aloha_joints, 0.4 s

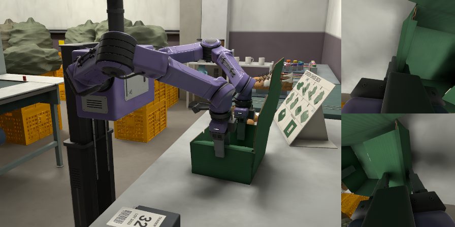R joints 118 38 51 104 -45 -60 69, 495 -107 105, 2 30 -95, -7 -95 -30, 56. L joints 103 35 63 96 -57 -83 77, 517 145 63, 1 0 -100, -7 -100 0, 13. Torso joints 720. Base. Camera 700 -1084 508, -36 89 -28, 93 37 -1
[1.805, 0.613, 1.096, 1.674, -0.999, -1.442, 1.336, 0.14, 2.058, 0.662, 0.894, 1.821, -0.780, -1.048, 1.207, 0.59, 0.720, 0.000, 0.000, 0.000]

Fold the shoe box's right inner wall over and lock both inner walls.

[1.800, 0.613, 1.095, 1.675, -1.002, -1.437, 1.331, 0.00, 2.055, 0.455, 0.796, 1.748, -0.836, -1.123, 1.360, 0.48, 0.719, 0.000, 0.000, 0.000]
